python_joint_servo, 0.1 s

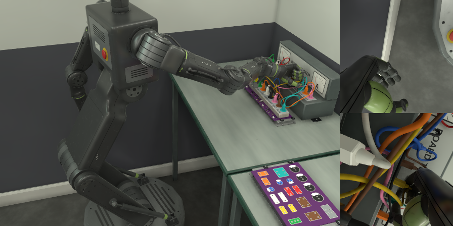R joints 59 14 -66 46 -20 -54 14, 740 -274 909, 39 -85 -35, 91 41 0, 0, tips 16 36 106, 18 57 110, 7 45 63, -10 43 56, -22 42 50. L joints -33 11 -1 43 9 -29 37, -161 304 439, -69 -32 -65, -40 -58 71, 36, tips 15 -21 124, 21 -72 126, 4 -73 125, -12 -73 122, -27 -75 109. Torso joints 447. Base. Camera -436 -1167 1668, 41 73 -55, 87 -49 -1
right.servo_j([1.031, 0.244, -1.151, 0.806, -0.343, -0.947, 0.240])
right.gripper.move(0.000)
right.move_thumb(0.016, 0.036, 0.106)
right.move_index(0.018, 0.057, 0.110)
right.move_middle(0.007, 0.045, 0.063)
right.move_ring(-0.010, 0.043, 0.056)
right.move_little(-0.022, 0.042, 0.050)
left.servo_j([-0.576, 0.189, -0.024, 0.758, 0.166, -0.501, 0.650])
left.gripper.move(0.036)
left.move_thumb(0.015, -0.021, 0.124)
left.move_index(0.021, -0.072, 0.126)
left.move_middle(0.004, -0.073, 0.125)
left.move_ring(-0.012, -0.073, 0.122)
left.move_little(-0.027, -0.075, 0.109)
torso.move(0.447)
base.move(0.000, 0.000, 0.000)

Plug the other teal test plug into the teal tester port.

right.servo_j([1.014, 0.270, -1.110, 0.852, -0.286, -0.919, 0.251])
right.move_thumb(0.022, 0.062, 0.088)
right.move_index(0.025, 0.032, 0.089)
right.move_middle(0.007, 0.045, 0.062)
right.move_ring(-0.011, 0.044, 0.055)
right.move_little(-0.022, 0.042, 0.051)
left.servo_j([-0.577, 0.189, -0.024, 0.760, 0.166, -0.503, 0.650])
left.gripper.move(0.037)
left.move_thumb(0.015, -0.021, 0.125)
left.move_little(-0.027, -0.076, 0.110)
